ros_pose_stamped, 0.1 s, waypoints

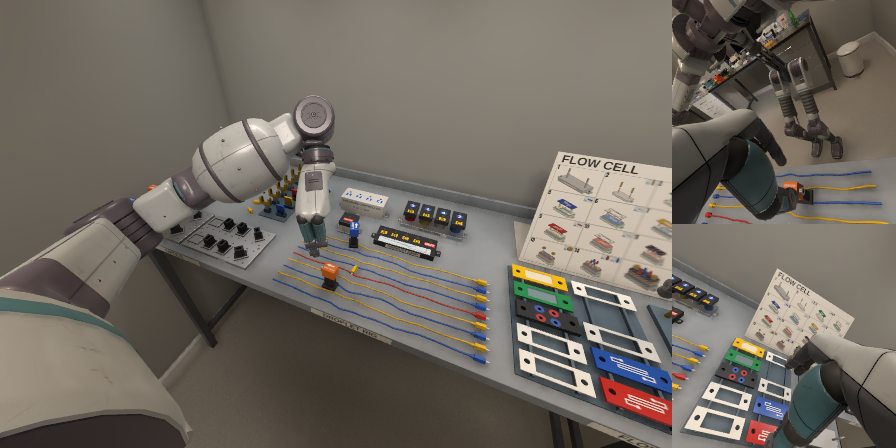R 630 -230 222, 0 0 -100, 100 0 0, 119, tips 21 -14 152, 30 130 154, 6 130 155. L 520 338 150, 3 -5 -100, 78 62 -1, 22, tips 21 -29 153, 23 -87 155, 8 -55 93. Base. Head 36 40. Camera 199 50 561, 62 45 -64, 59 -81 0
right_pose: {position: {x: 0.6296, y: -0.2299, z: 0.2217}, orientation: {x: 0.707, y: 0.707, z: -0.001, w: 0.001}}
right_gripper: {position: 0.1190}
right_thumb: {thumb_x: 0.0213, thumb_y: -0.0136, thumb_z: 0.1519}
right_index: {index_x: 0.0300, index_y: 0.1296, index_z: 0.1536}
right_middle: {middle_x: 0.0057, middle_y: 0.1302, middle_z: 0.1545}
left_pose: {position: {x: 0.5199, y: 0.3385, z: 0.1496}, orientation: {x: 0.435, y: 0.900, z: -0.017, w: 0.027}}
left_gripper: {position: 0.0215}
left_thumb: {thumb_x: 0.0214, thumb_y: -0.0289, thumb_z: 0.1530}
left_index: {index_x: 0.0228, index_y: -0.0871, index_z: 0.1546}
left_middle: {middle_x: 0.0084, middle_y: -0.0547, middle_z: 0.0926}
base: {forward: 0.0000, left: 0.0000, turn_left: 0.000}
head: {pan: 0.628, tilt: 0.700}

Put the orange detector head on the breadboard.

right_pose: {position: {x: 0.6288, y: -0.2300, z: 0.2222}, orientation: {x: 0.707, y: 0.707, z: 0.000, w: 0.001}}
left_pose: {position: {x: 0.5225, y: 0.3281, z: 0.1461}, orientation: {x: 0.486, y: 0.874, z: -0.011, w: 0.019}}
left_thumb: {thumb_x: 0.0215, thumb_y: -0.0289, thumb_z: 0.1530}
left_index: {index_x: 0.0226, index_y: -0.0872, index_z: 0.1546}
left_middle: {middle_x: 0.0083, middle_y: -0.0547, middle_z: 0.0927}
base: {forward: -0.0001, left: 0.0003, turn_left: 0.000}
head: {pan: 0.621, tilt: 0.700}
